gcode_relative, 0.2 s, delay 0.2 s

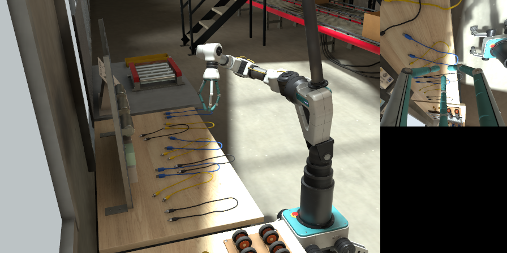R 481 -277 177, 21 32 -92, -77 63 4, 24, tips 0 -18 199, 16 9 200, -16 9 200. Base. Camera 963 1562 986, -18 -88 -43, -97 23 -7

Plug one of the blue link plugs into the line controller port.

G91 G1 X28.4 Y25.1 Z4.5 A-7.3 B-6.8 C5.3 S24.2
